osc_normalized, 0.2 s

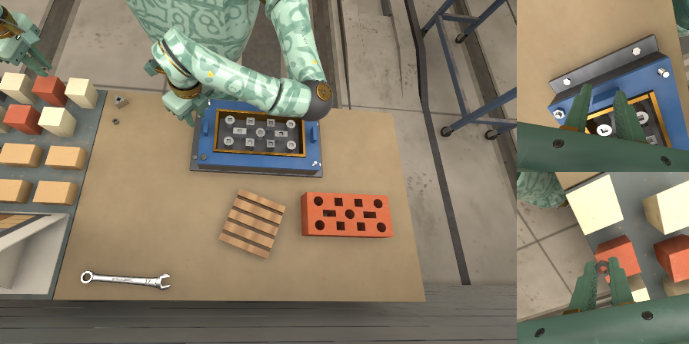R 380 -302 115, 0 0 -100, 100 9 0, 16. L 393 124 120, 1 0 -100, -92 40 -1, 28. Base. Camera 692 318 691, -33 1 -94, -26 96 10

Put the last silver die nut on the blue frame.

[-0.005, -0.140, 0.011, 0.000, 0.000, 0.000, 1.00, 0.024, -0.176, -0.046, 0.003, -0.002, 0.222, 0.49, 0.000, 0.000, 0.000]
